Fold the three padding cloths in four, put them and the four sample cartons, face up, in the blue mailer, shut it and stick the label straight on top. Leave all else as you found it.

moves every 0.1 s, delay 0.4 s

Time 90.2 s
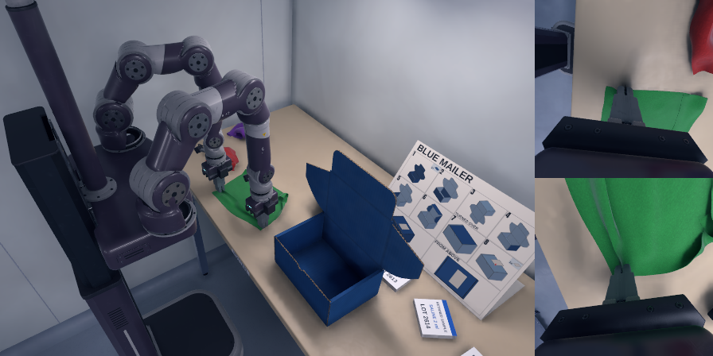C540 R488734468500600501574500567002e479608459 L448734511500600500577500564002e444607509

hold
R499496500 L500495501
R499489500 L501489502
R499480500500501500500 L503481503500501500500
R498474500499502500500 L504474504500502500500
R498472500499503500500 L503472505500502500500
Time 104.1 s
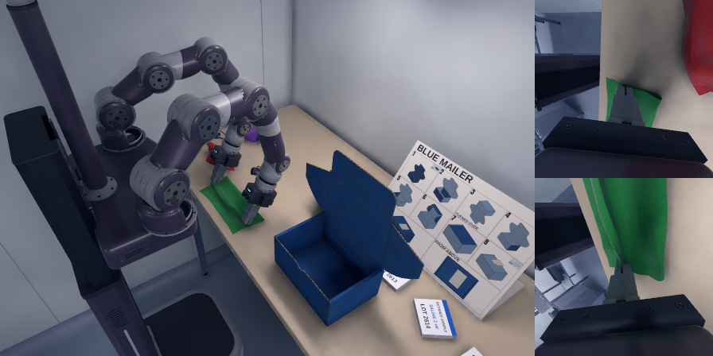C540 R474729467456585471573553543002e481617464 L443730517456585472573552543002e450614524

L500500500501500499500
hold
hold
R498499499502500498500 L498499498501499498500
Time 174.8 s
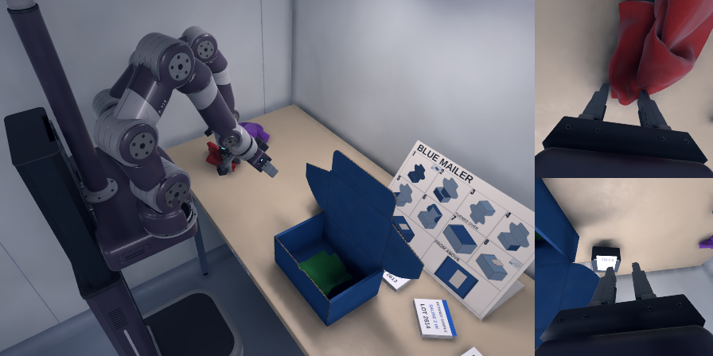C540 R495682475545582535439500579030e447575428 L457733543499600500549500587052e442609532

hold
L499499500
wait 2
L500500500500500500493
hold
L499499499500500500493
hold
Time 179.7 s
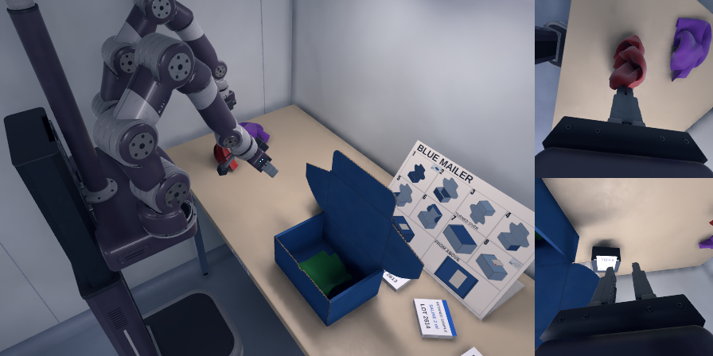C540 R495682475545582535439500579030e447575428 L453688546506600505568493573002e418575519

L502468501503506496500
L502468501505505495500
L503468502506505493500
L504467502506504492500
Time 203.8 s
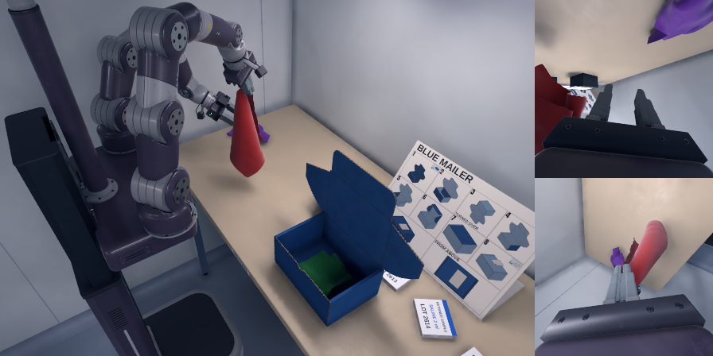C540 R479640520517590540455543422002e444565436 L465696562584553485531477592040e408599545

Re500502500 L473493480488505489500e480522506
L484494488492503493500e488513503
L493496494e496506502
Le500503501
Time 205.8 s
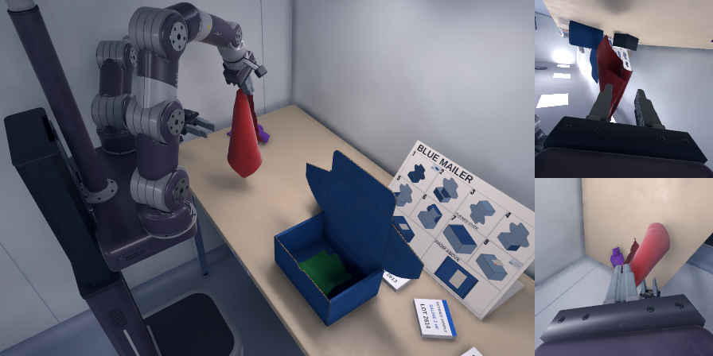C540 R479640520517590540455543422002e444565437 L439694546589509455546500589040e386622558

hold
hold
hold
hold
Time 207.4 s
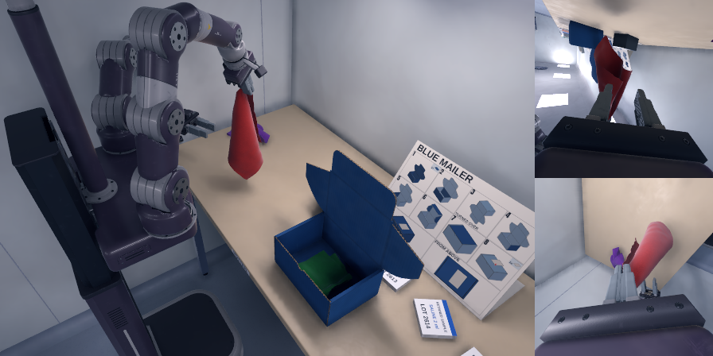C540 R479640520517590540455543422002e444565437 L439694546589509455546500589040e386622558

hold
hold
hold
hold
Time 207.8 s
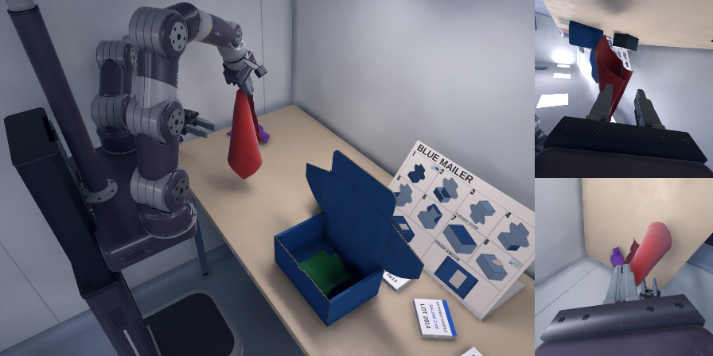C540 R479640520517590540455543422002e444565437 L439694546589509455546500589040e386622558

hold
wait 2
R500499498500497499500 L501498498501502500493
R501499499500495498500 L502497497502505501500
R501499499499493498500 L503495496502508503500
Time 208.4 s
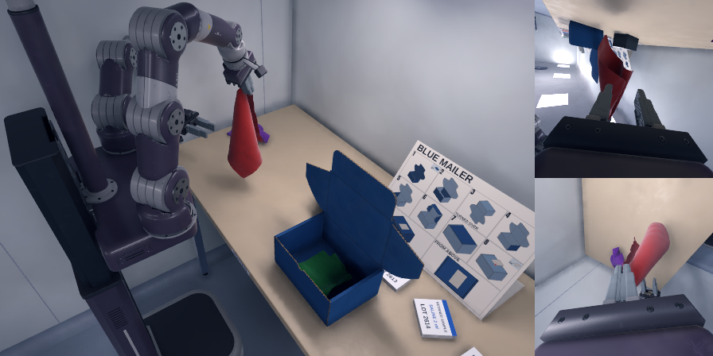C540 R479640520517590540455543422002e444565437 L439694546589509455546500589040e386622558

R501500499499490497500 L504494496503510504497
R502499498499489496500 L504494496504510504500
R502499498499490495500 L504494495503511503500
R501499499499490495500 L504494496503511503500
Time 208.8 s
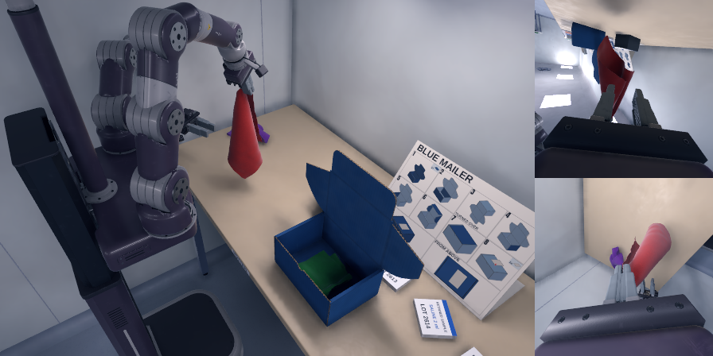C540 R479640520517590541458544420002e444565436 L440694546587510452549499587033e387622558

R501499499499490496500 L504494496503510504500
R501499499499490496500 L504494496503510504500
R502499499499489496500 L503494496504511503500
R502499499499489496500 L503494496504511503500
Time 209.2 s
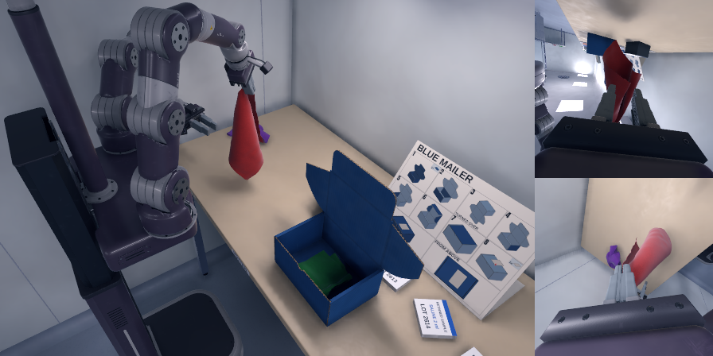C540 R480641520516590541474544414002e445565437 L441692545577517439562499579030e392617557

R501499498499490496500 L504494497503510504500
R500499498499492497500 L503495497502508503500
R500499499499494498500 L501496497502506502500
R500499499 L500497498
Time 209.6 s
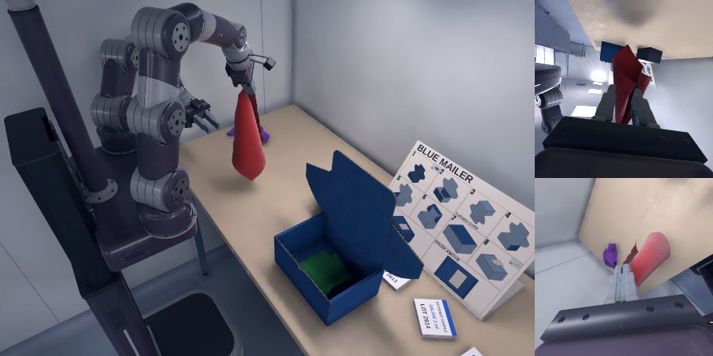C540 R480641520515590542491543410002e445565437 L443689543566525429574499567030e398613556

L500498498500501500500
R500499498500500499500 L500499498
hold
hold
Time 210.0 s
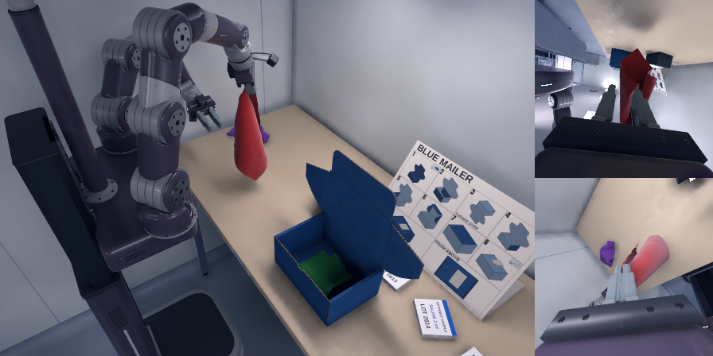C540 R481641520514590542503542409002e446565437 L445688543556530423581500558030e402611555

hold
hold
hold
hold
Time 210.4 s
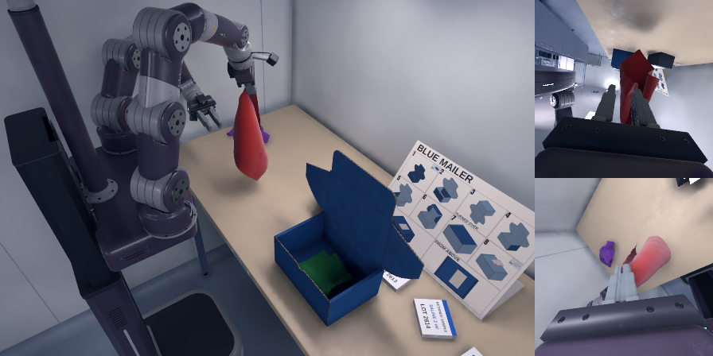C540 R481641520514590541505541409002e446565437 L445687542554531422582500557030e402611555

hold
hold
hold
hold
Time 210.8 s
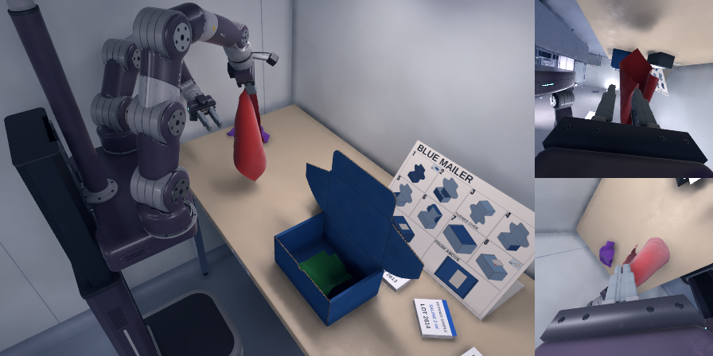C540 R481641520514590541505541409002e446565437 L445687542554531422582500557030e402611555

hold
hold
hold
hold
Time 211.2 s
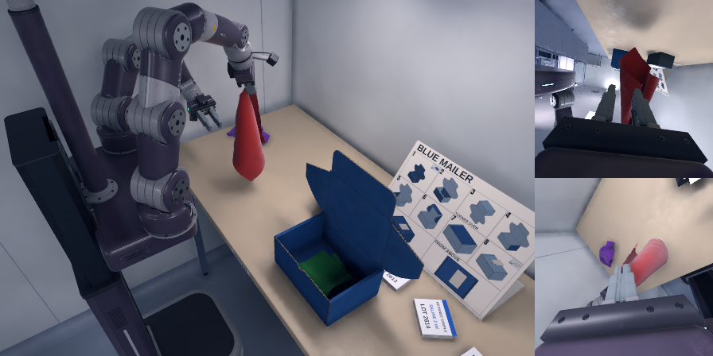C540 R481641520514590541505541409002e446565437 L445687542554531422582500557030e402611555

hold
hold
R498499497500499501500 L501499499500502500500
R496500497500499502500 L503498499500504500500
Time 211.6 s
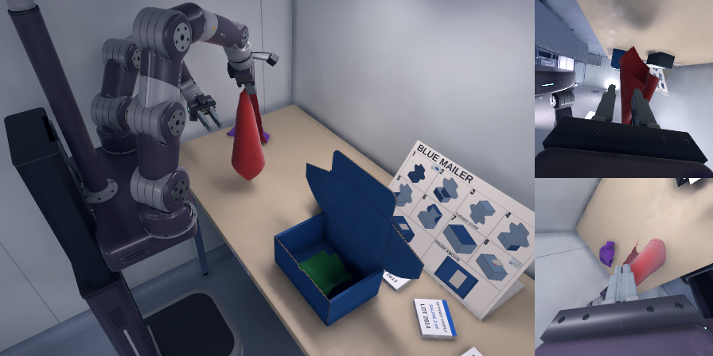C540 R481641520514590541505541409002e446565437 L445687542554531422582500557030e402611555

R495500496501499503500 L506497499500506500500
R494500496501498504500 L507497500501508500500
R493499495500498504500 L507497500500509500500
R493500495500499504500 L507497500500509500500
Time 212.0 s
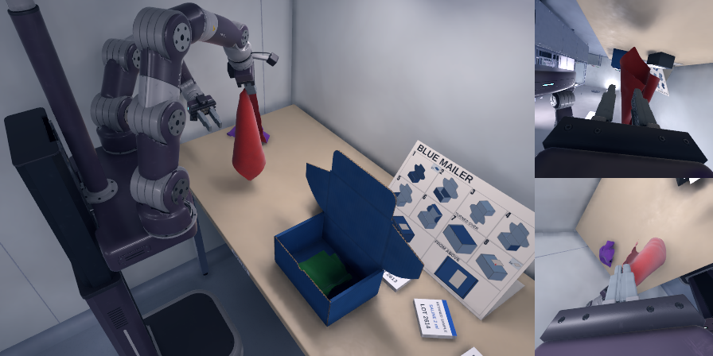C540 R481641520514590541505541409002e446565437 L445687542554531421583500556030e403611555

R493500495500498504500 L507498500500509500500
R493500495500498505500 L507497500500509500500
R493500495501498505500 L507497500500509500500
R493500495501498504500 L507497500500508500500
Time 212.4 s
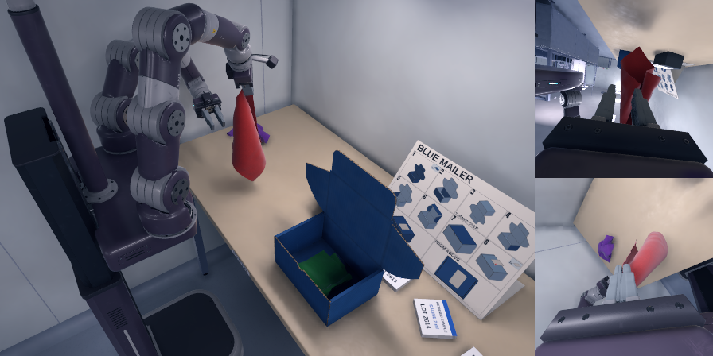C540 R479641519509590542505542409002e445565436 L447686543545531416588500547030e408613555

R494500495500499504500 L507497500500508499500
R494499496500499504500 L507497500500508499500
R494499496500498503500 L506498500500507500500
R496500496500498502500 L504499500500505500500
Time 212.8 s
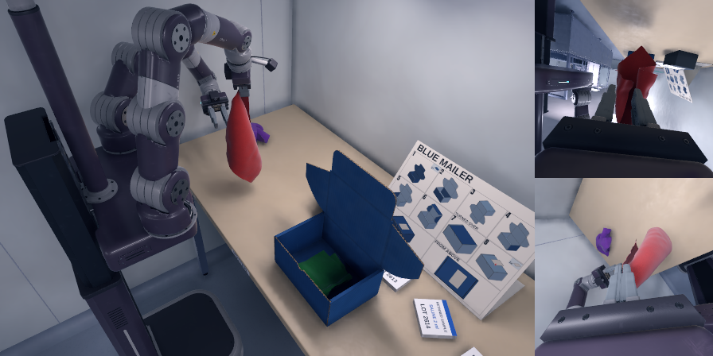C540 R475641518502590543504543410002e446565435 L451686543532531411594500534030e413616555

hold
R499499498
hold
hold
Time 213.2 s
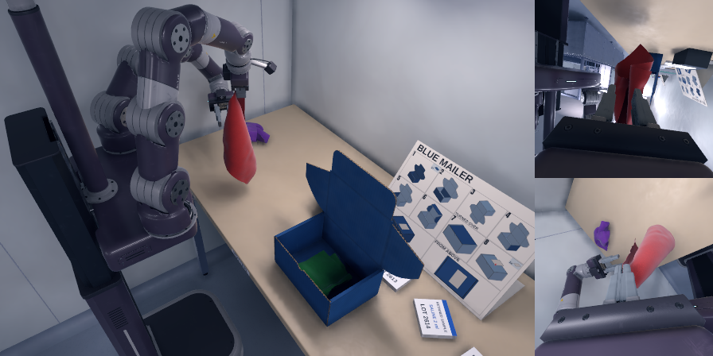C540 R472642517495590543504543410002e446565434 L454685544520531407598500521030e418620555

hold
hold
hold
hold
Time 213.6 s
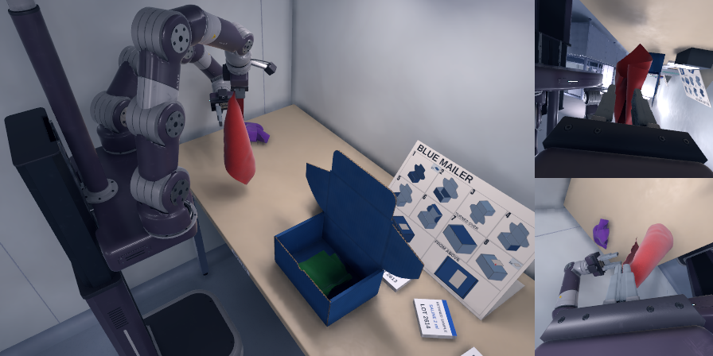C540 R472642516494590543504543410002e446565434 L455685544518531407598500519030e419620555

hold
hold
hold
hold
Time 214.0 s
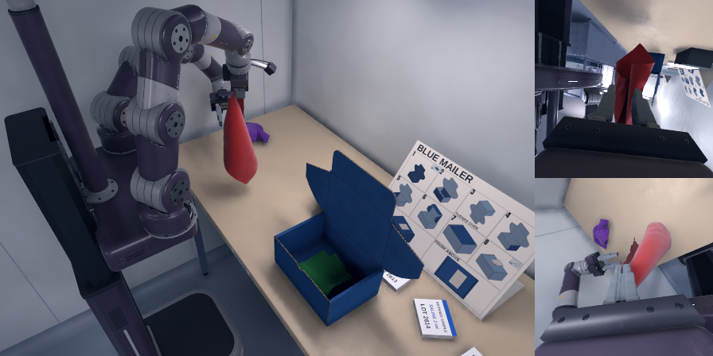C540 R472642516494590543504543410002e446565434 L455685544518531407598500519030e419620555

hold
hold
hold
hold
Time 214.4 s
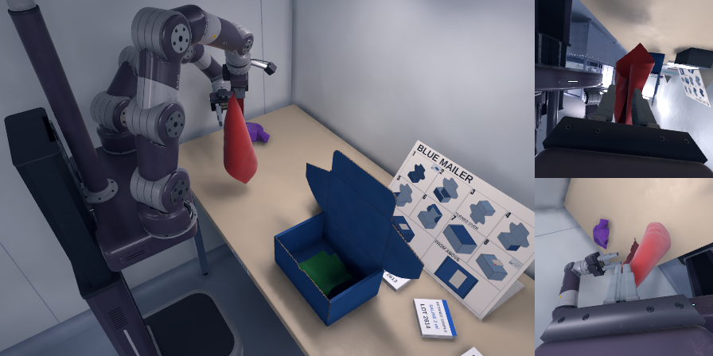C540 R472642516494590543504543410002e446565434 L455685544518531407598500519030e419620555

hold
hold
hold
hold
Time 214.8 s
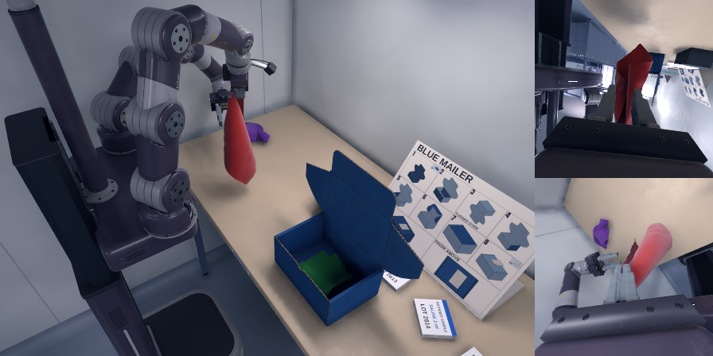C540 R472642516494590543504543410002e446565434 L455685544518531407598500519030e419620555

hold
hold
hold
hold
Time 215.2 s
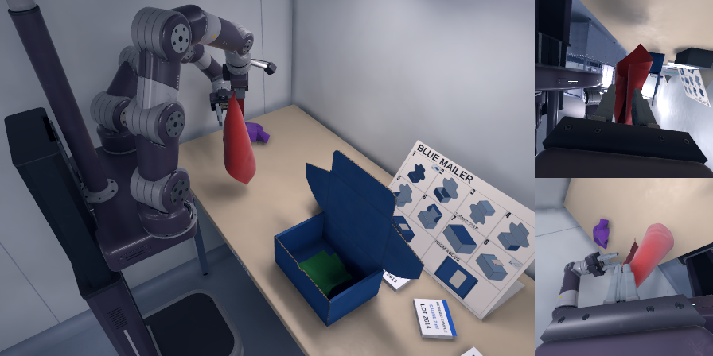C540 R472642516494590543504543410002e446565434 L455685544518531407598500519030e419620555

hold
hold
hold
hold
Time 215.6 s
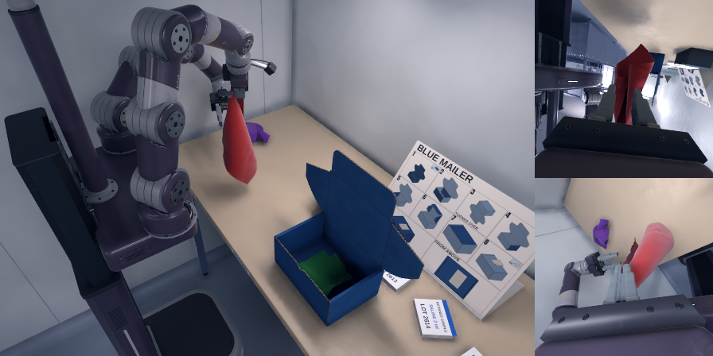C540 R472642516494590543504543410002e446565434 L455685544518531407598500519030e419620555

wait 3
R500499498501499498500
R500499498501497495500
R500500498500496492500
R501500499500495490500
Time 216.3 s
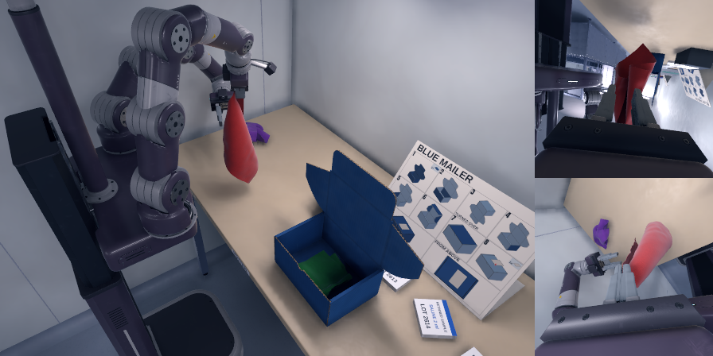C540 R472642516494590543504543410002e446565434 L455685544518531407598500519030e419620555

R501499499501494490500
R501499498501494490500
R501500498500494489500
R501500499500494489500
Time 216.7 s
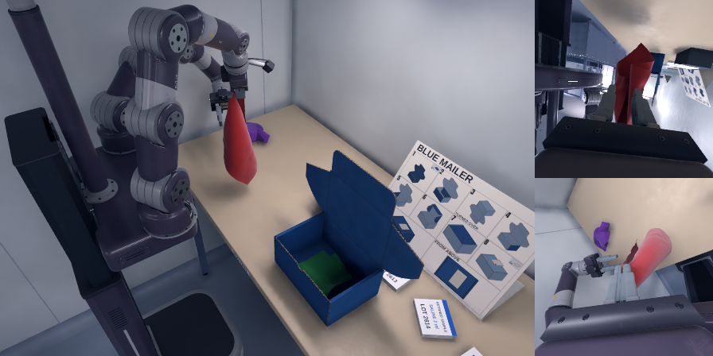C540 R472642516500590543512543410002e445564434 L455685544518531407598500519030e419620555

R501499499500494489500
R501499498500494490500
R500499499501494490500
R501499499501494489500
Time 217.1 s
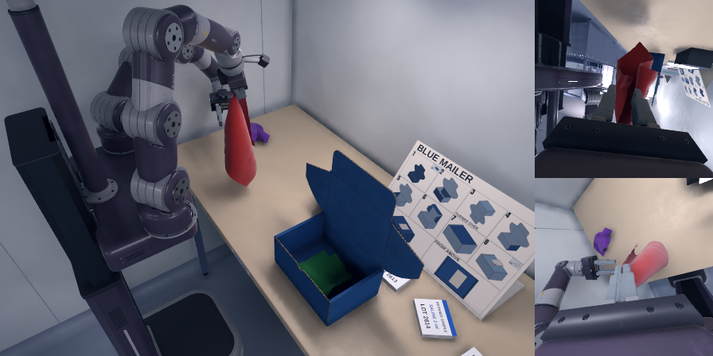C540 R473642516509590544525540412002e443564432 L455685544518531407598500519030e419620555

R501499498500494489500
R500499499500494490500
R500499499501494490500
R501499499501494489500
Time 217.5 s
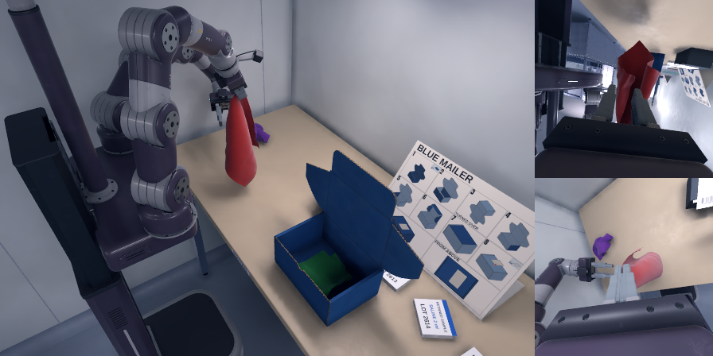C540 R474642517521587545541534415002e441563431 L455685544518531407598500519030e419620555

R501498499501494489500
R500498499500494490500
R500499498500494490500
R501499499500495490500
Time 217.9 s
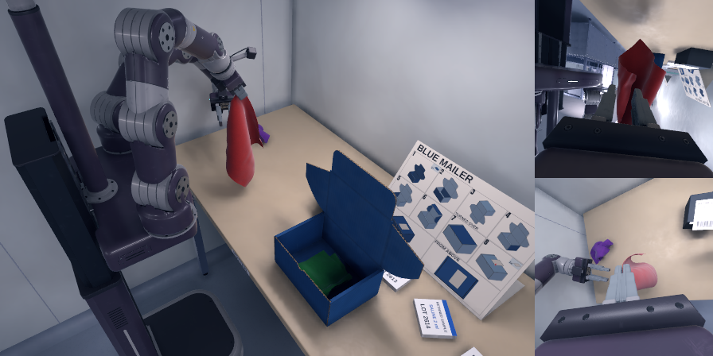C540 R474642517530583547553527420002e439563430 L455685544518531407598500519030e419620555

R501499499501496492500
R500499499501496494500
hold
hold
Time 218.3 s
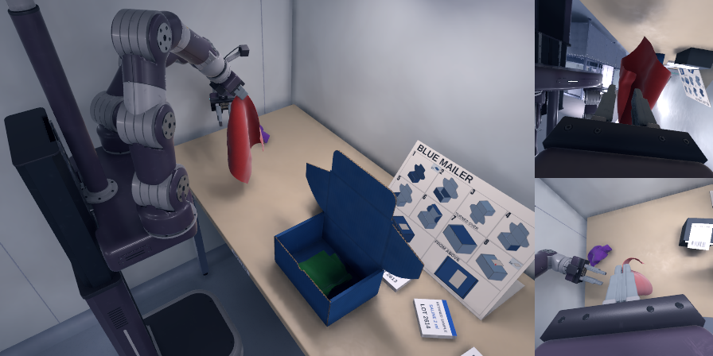C540 R474642517539577550564517425002e438563429 L455685544518531407598500519030e419620555

hold
hold
hold
hold
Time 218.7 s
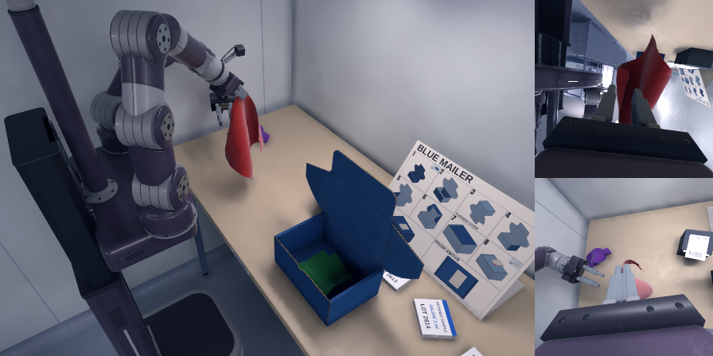C540 R475642517542574553568513428002e438564429 L455685544518531407598500519030e419620555

R499499498500500499500
hold
R500499498500500500500
hold
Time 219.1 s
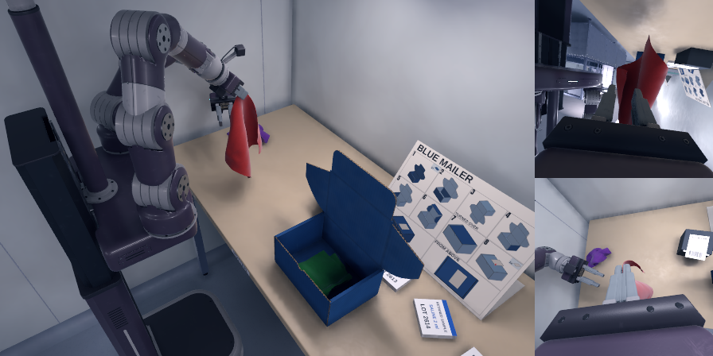C540 R475642517542574552568513428002e438564429 L455685544518531407598500519030e419620555

hold
hold
hold
hold
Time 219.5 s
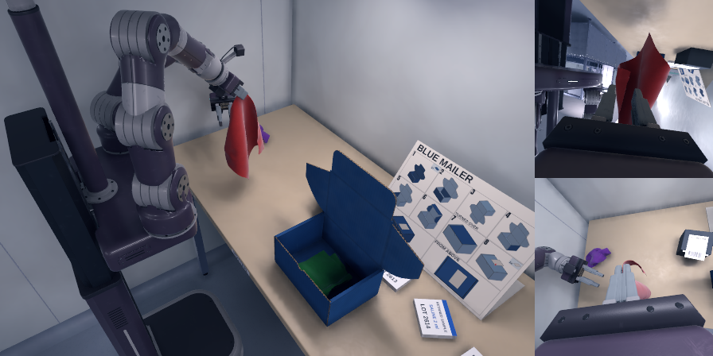C540 R475642517542574552568512428002e438564429 L455685544518531407598500519030e419620555

hold
hold
hold
hold
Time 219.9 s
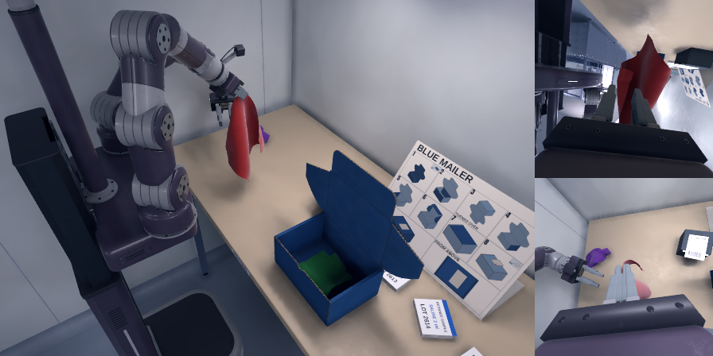C540 R475642517542574552568512428002e438564429 L455685544518531407598500519030e419620555

hold
hold
hold
hold
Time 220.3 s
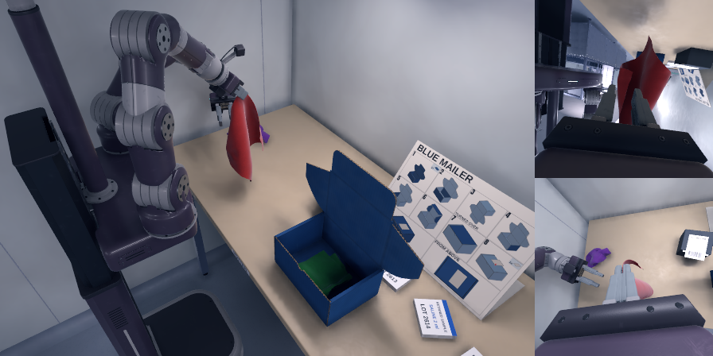C540 R475642517542574552568512428002e438564429 L455685544518531407598500519030e419620555

hold
hold
hold
hold
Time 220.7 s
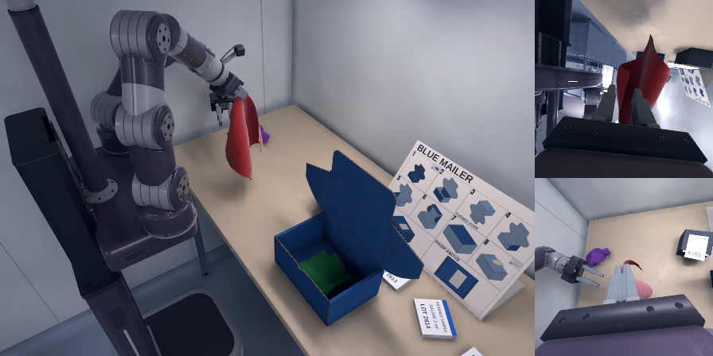C540 R475642517542574552568512428002e438564429 L455685544518531407598500519030e419620555

hold
hold
hold
hold
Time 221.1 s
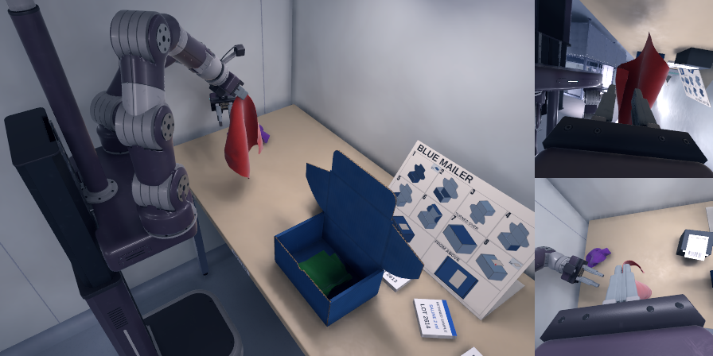C540 R475642517542574552568512428002e438564429 L455685544518531407598500519030e419620555

hold
hold
hold
hold
